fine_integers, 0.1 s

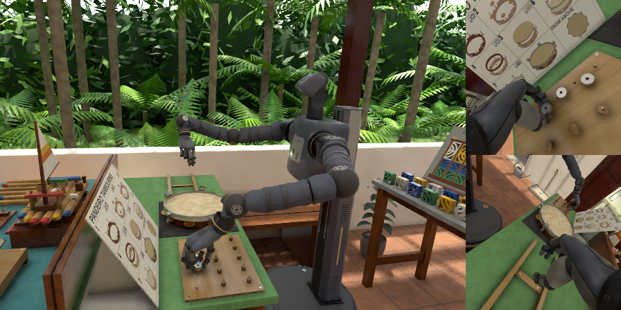R 596 -225 128, 0 0 -100, -20 98 0, 38, tips 15 20 124, 24 73 125, 6 73 125, -10 40 66, -22 39 59. L 596 491 19, 0 0 -100, -100 2 0, 17, tips 15 -31 124, 24 -64 126, 6 -63 125, -10 -40 65, -21 -39 58. Base. Camera 652 1300 581, -17 -95 -26, -99 17 4
59645,-22532,12824,3212,-31247,42,3828,1522,2014,12429,2364,7343,12525,611,7341,12507,-1026,4004,6634,-2164,3933,5943,59631,49084,1943,-21929,22474,-11,1730,1497,-3109,12379,2365,-6402,12558,621,-6278,12480,-970,-4006,6454,-2102,-3922,5816,0,0,0

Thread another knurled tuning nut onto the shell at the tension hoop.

59644,-22558,12820,3212,-31248,42,3820,1526,1981,12439,2367,7276,12550,614,7371,12533,-1030,4011,6652,-2136,3933,5926,59629,49081,1943,-21929,22474,-11,139,1671,-4458,11897,2270,-5496,12234,618,-5741,12182,-970,-4006,6154,-2002,-3922,5516,-1,0,-2
